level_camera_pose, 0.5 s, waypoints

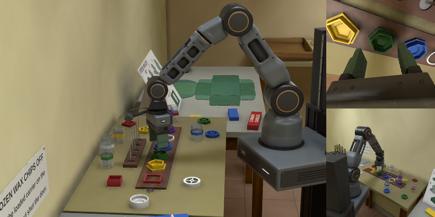R -35 685 1734, 0 100 0, -37 0 93, 62. Base. Camera 758, -1 31 95, 100 3 0
R491671683500600500463500593062 B500500500

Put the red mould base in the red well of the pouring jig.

R479656668500600500477500597062
